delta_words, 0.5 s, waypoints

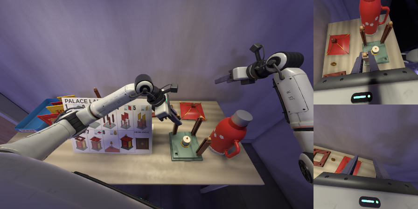R 371 322 505, -9 71 70, 99 0 13, 60. L 106 420 305, 58 81 0, 1 0 -100, 19. Base. Camera 586, 0 71 70, 100 0 0

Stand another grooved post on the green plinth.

R right 0 L down 13 close 19 B500500500
